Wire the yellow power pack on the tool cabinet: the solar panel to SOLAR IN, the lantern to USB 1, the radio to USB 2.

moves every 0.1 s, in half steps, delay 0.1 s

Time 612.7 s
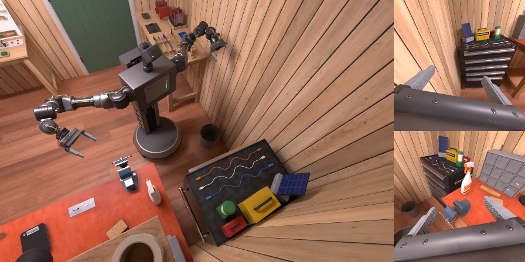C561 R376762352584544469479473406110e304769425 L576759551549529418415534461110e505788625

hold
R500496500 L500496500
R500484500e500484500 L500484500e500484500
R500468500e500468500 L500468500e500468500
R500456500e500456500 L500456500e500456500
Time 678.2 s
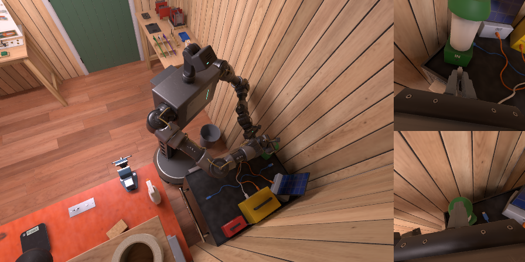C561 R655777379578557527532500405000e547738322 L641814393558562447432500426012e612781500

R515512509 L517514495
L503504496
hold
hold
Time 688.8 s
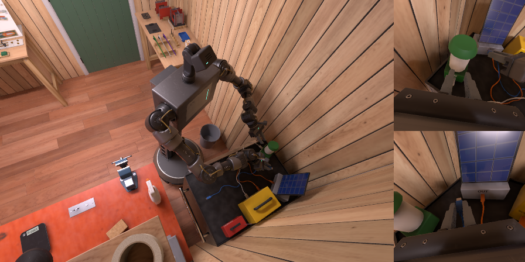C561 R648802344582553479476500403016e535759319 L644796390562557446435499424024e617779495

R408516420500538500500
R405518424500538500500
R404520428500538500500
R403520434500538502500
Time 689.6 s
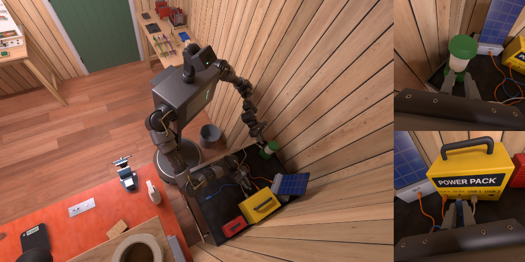C561 R609809313560553440429500429016e514762303 L644796390562557446435499424024e617779495

R446534444500532500500
R474534456500524502500
R491522472500514502500
R498510489
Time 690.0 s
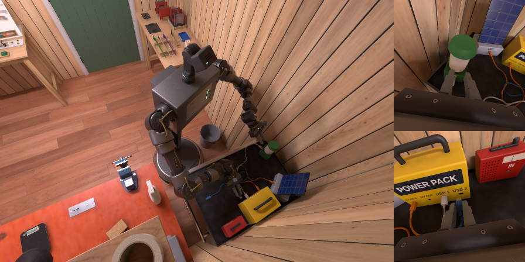C561 R597815302545553428415500447016e510763301 L644796390562557446435499424024e617779495

hold
hold
hold
R505498493
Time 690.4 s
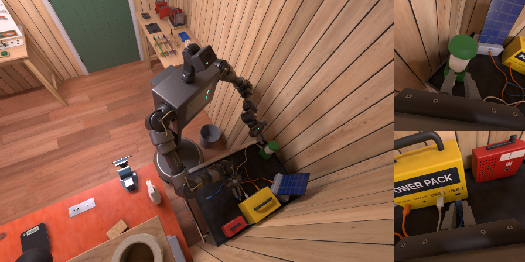C561 R597816301543553427414500449016e510764301 L644796390562557446435499424024e617779495

R511498486
R509500485
R507500487
R507498485
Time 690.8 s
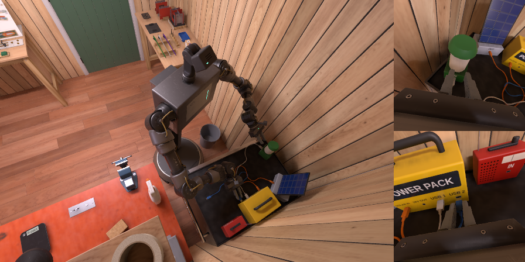C561 R598816298543553427414500449016e510764302 L644796390562557446435499424024e617779495

R509498484
R510498482
R513500478498502498500
R511500478
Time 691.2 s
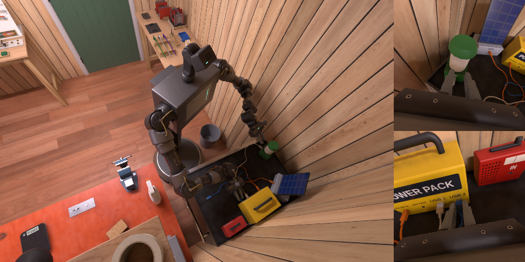C561 R599816297543554428414499449016e509766302 L644795390562557446435499424024e617779495

hold
R504498493
R498498500
hold
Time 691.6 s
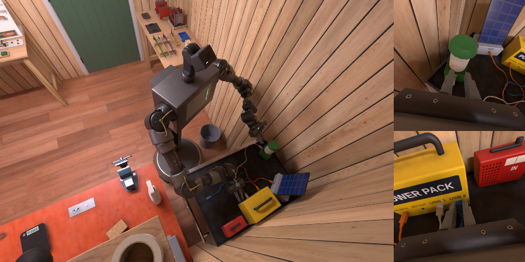C561 R600816296543553427414500449016e510765302 L644795390562557446435499424024e617779495

hold
hold
R500498500500500500512
hold
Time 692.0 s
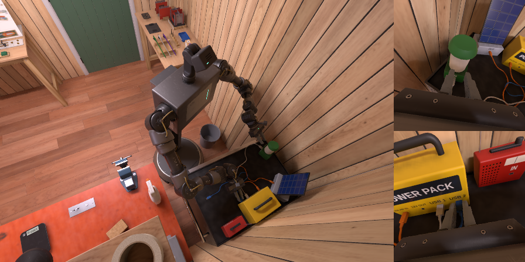C561 R600816296543553427414500449016e510765302 L644796390562557446435499424024e617779495

hold
hold
R497498504
R494482509 L494500499500504500500
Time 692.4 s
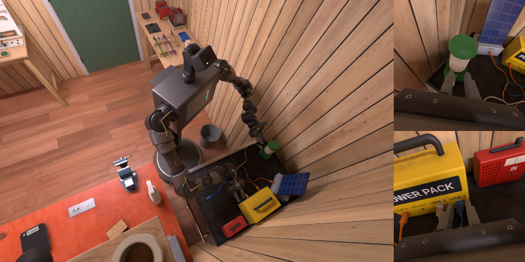C561 R600816296543553427414500449028e510765302 L644796390562557446435499424024e617779495

R491464516498496500500 L487502495500510500500e493508503
R487450526496484497500 L478506487500514500500e491508502
R481446533495474495500 L473508482500518500500e496504499
R480442531493468495500 L469508480502520500500e505498497
